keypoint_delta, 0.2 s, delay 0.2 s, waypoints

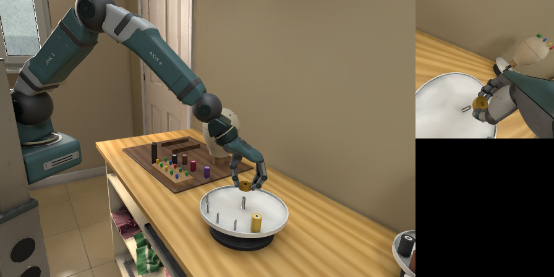R 118 356 687, 0 100 0, 98 0 -17, 27, tips 15 24 124, 24 65 126, 7 66 125. Camera 1308, 1 32 95, 100 -3 0

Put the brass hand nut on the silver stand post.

R500519504515501498486501504t501521494i498491497m499492497
